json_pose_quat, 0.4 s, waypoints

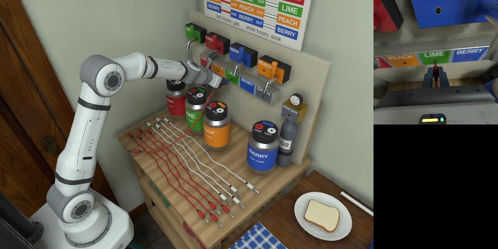R 800 -138 298, 78 -26 -57, -32 -95 -1, 15. Base. Camera -83 -614 966, 57 47 -67, 56 -82 -9
{"arm": {"position": [0.800, -0.138, 0.298], "rotation": [0.071, 0.874, -0.143, 0.459], "gripper": 0.015}, "base": [0.000, 0.000, 0.000]}

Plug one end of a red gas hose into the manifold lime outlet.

{"arm": {"position": [0.807, -0.140, 0.297], "rotation": [0.070, 0.875, -0.142, 0.458], "gripper": 0.000}}
